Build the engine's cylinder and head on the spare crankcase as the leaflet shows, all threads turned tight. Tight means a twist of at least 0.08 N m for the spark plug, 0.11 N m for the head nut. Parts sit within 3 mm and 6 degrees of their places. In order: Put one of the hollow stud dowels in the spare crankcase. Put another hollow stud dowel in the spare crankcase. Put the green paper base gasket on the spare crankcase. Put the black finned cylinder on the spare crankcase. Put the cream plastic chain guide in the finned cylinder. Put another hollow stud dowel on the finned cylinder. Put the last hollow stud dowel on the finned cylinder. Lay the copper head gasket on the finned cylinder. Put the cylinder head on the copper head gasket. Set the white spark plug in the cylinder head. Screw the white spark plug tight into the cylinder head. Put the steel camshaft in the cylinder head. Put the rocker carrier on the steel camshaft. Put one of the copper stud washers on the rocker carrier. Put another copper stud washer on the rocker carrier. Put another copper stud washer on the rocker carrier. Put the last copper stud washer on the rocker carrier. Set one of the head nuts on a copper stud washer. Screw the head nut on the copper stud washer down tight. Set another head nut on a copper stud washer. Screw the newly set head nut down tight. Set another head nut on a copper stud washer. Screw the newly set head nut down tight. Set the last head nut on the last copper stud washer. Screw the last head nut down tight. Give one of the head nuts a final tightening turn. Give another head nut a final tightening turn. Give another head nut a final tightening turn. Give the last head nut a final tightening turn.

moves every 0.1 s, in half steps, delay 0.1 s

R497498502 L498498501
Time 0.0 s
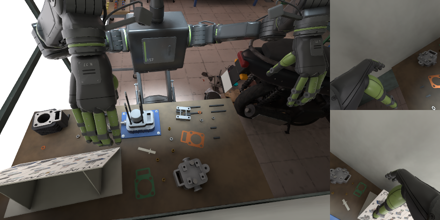C556 R470574298500600501516501401096t515488623i521606624m504606625r487607622l472604602e416570359 L585582330499600501483499599096t515512623i521394624m504394625r487393622l472396602e608578408

R500498503
R502500503500500497500
R508504504503500490500
R515508504505502486500
R521510504507504482500e496504498
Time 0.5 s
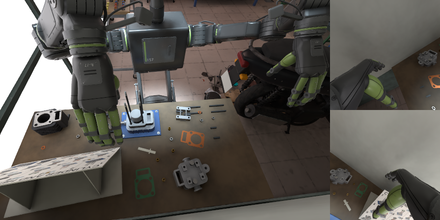C556 R471574299503600501516501401096t515488623i521606624m504606625r487607622l472604602e416570359 L585582330499600501483499599096t515512623i521394624m504394625r487393622l472396602e608578408

R529514508510504477500e494504499
R533516510516504471500e492508499
R540518513519506466500e491516494
R544516515523508460500e490518493 L497496502
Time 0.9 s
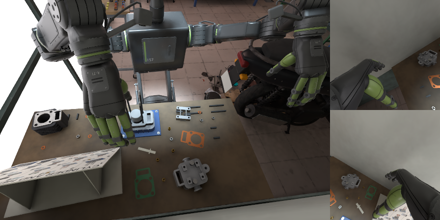C556 R478577300520598509514506401096t515488623i521606624m504606625r487607622l472604602e415572359 L585582330499600501483499599096t515512623i521394624m504394625r487393622l472396602e608578408

R547514520528510457500e488518494
R550512523532514453500e486520495
R550506527540516450500e486520495
R549500528548518447500e485524494
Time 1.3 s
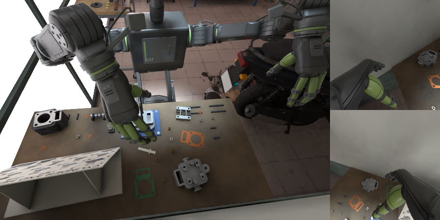C556 R490580304551583524510522403096t515488623i521606624m504606625r487607622l472604602e412576358 L585582330499600501483499599096t515512623i521394624m504394625r487393622l472396602e608578408

R548496527556522445500e484524495
R544490525565524444500e482524496
R538480521574526442500e481530494
R532470516581526442500e482532493
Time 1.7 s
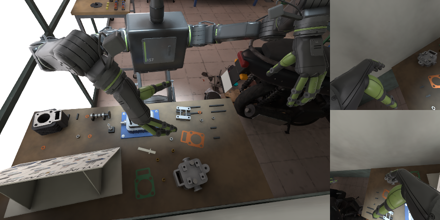C556 R503578310582541539512555417096t515488623i521606624m504606625r487607622l472604602e408580357 L585582330499600501483499599096t515512623i521394624m504394625r487393622l472396602e608578408

R522460509590528440500e479528498
R512450499596526441500e478528501
R499440488599524439500e477528502
R483430478601522435500e476532501
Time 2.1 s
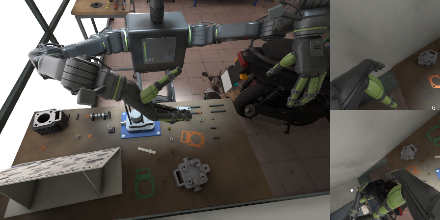C556 R509568311594477526532586461096t515488623i521606624m504606625r487607622l472604602e404587357 L585582330499600501483499599096t515512623i521394624m504394625r487393622l472396602e608578408

R469420468601518432500e478530501
R450412460599516429500e478526504
R434410455596514428500e474522509
R418410454592514426500e474516512
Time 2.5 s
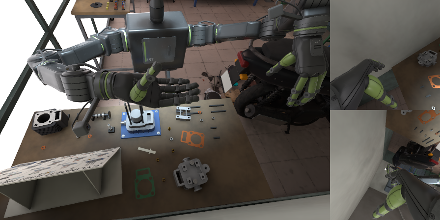C556 R502549302568431476573566515096t515488623i521606624m504606625r487607622l472604602e398592357 L585582330499600501483499599096t515512623i521394624m504394625r487393622l472396602e608578408

R405422453589512426500
R402444459586510431500
R404468465583508438500
R408492471584506442500e475516514
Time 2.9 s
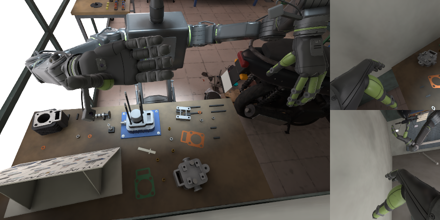C556 R481534290526439425595501532096t515488623i521606624m504606625r487607622l472604602e393596360 L585582330499600501483499599096t515512623i521394624m504394625r487393622l472396602e608578408

R417516479585504447500e478520511
R430542487584500452500e476514515
R439560495585500457500e478514514
R449572508584500462500e476510518 L500498503
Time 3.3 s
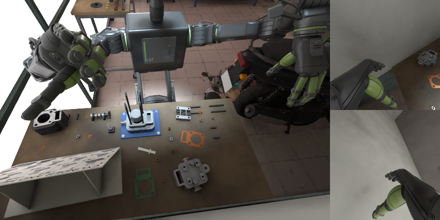C556 R463539284508490401584447512096t515488623i521606624m504606625r487607622l472604602e387599364 L584582330499600501483499599096t515512623i521394624m504394625r487393622l472396602e608578408

R458582521582500466500e478512517
R464586532581500472500e479508518
R470586543579502476500e479506518
R472584556576504478500e480508517
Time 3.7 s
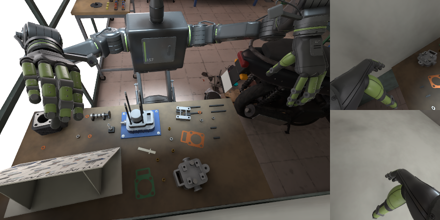C556 R454559287514547413567430474096t515488623i521606624m504606625r487607622l472604602e382601368 L584582330499600501483499599096t515512623i521394624m504394625r487393622l472396602e608578408

R477578562572504483500e482508516
R476572565568504487500e485508514
R477562570563504491500
R478556571558504494500
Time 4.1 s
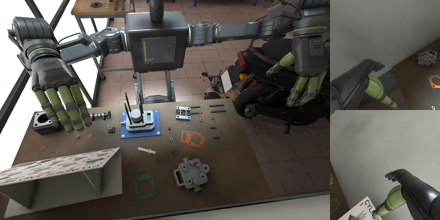C556 R449578301523583448556446437096t515488623i521606624m504606625r487607622l472604602e378603372 L584582330499600501483499599096t515512623i521394624m504394625r487393622l472396602e608578408

R477546570553504498500
R479538568547504500500e492506509
R479530563540504500500
R480526557535504504500
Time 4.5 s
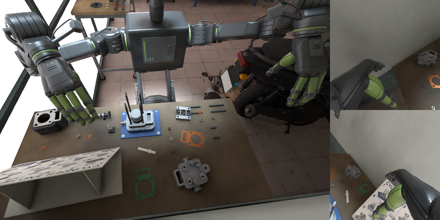C556 R445590318525595484552472419096t515488623i521606624m504606625r487607622l472604602e375604375 L584582330499600501483499599096t515512623i521394624m504394625r487393622l472396602e608578408

R483520550531502504500
R485516544525502504500
R488512534520502503500
R491506524514502502500e500504500
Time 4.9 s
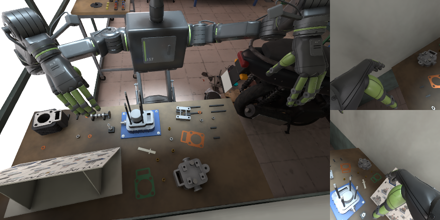C556 R441595329524597506550493414096t515488623i521606624m504606625r487607622l472604602e373604378 L584582330499600501483499599096t515512623i521394624m504394625r487393622l472396602e608578408

R493504518510500503500e504506495
R497502510504500502500e500502500
Re500500500
hold
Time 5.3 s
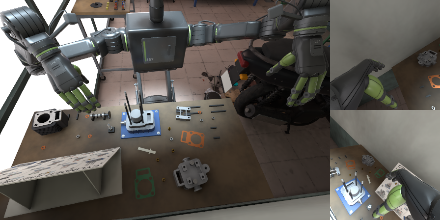C556 R439597333522597513550500413096t515488623i521606624m504606625r487607622l472604602e373605378 L584582330499600501483499599096t515512623i521394624m504394625r487393622l472396602e608578408

hold
hold
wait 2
R501496504
hold
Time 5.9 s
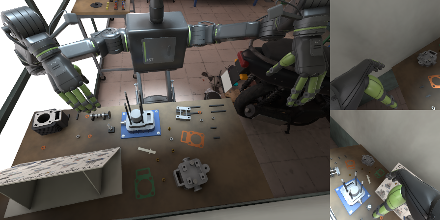C556 R439597333522597513550500413096t515488623i521606624m504606625r487607622l472604602e373605378 L584582330499600501483499599096t515512623i521394624m504394625r487393622l472396602e608578408

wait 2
Rm500499500
Ri498500500m500488501r500494501l500499501
Ri496500500m500457488r500467498l502482507
Ri495500500m501442464r502438474l505451500
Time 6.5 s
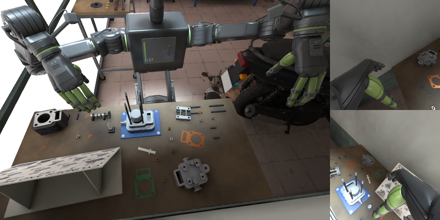C556 R439596334522597513550500413096t515488623i520606624m504599626r487603622l472603603e373605378 L584582330499600501483499599096t515512623i521394624m504394625r487393622l472396602e608578408

Rm502456455r502445453l507437474
Ri498500500m502480465r503469452l505456454
Rm501495485l503484459
Rm501498493r500499491l500500480
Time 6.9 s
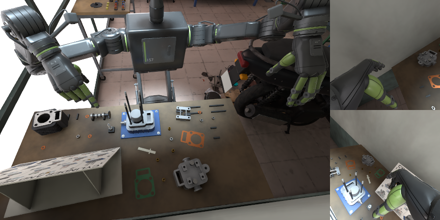C556 R439596334522597513550500413072t515488623i516605624m506545580r490540575l478538572e373605378 L584582330499600501483499599096t515512623i521394624m504394625r487393622l472396602e608578408

Rm500500495l501500496
R506504498500502500500t500510501i500490501r500501496l501500497
R517514490500506497500t500512501i500489501
R532530476501510494500t500514501i500486501l500501498
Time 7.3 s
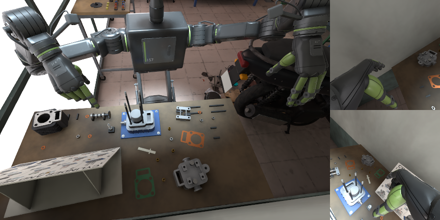C556 R440597333523597513549500413063t515493624i516599625m506544574r490540568l479538561e373605377 L584582330499600501483499599096t515512623i521394624m504394625r487393622l472396602e608578408

R546544465501514492500t500512500i500487500
R558554457503518490500t500513500i500487500
R562558453502520489500t500513500i500488500
R567562453500520490500t500512500i500488500
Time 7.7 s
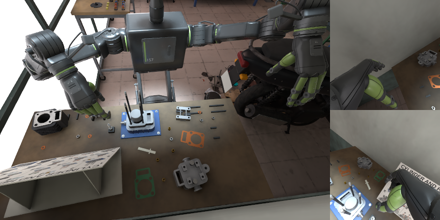C556 R451608324530595512539499408039t515509624i516583625m506544574r490540567l479539559e376609374 L584582330499600501483499599096t515512623i521394624m504394625r487393622l472396602e608578408

R566560451500520490500t500510500i500488500
R566560451502520489500t500509500i500490500
R566562451500522487500t500508500i500496500
R566562451499522488500t500501500i500497500
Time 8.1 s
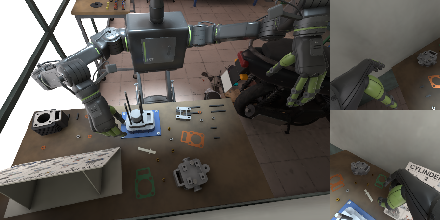C556 R466621312539592508524498403020t515522624i516569625m506544574r490540567l479539559e382615367 L584582330499600501483499599096t515512623i521394624m504394625r487393622l472396602e608578408

R564560452500522490500t501516496i502482495m500500498r500500497l500500499
R566562451502522489500t500504499i500496499m500499500r500500499l501500500e550530470
R564562452502520489500t501518495i501485495m500500498r500500498l500500498e550530473
R564562452502520489500t499494502i498509503m500500501r500500501l500500501
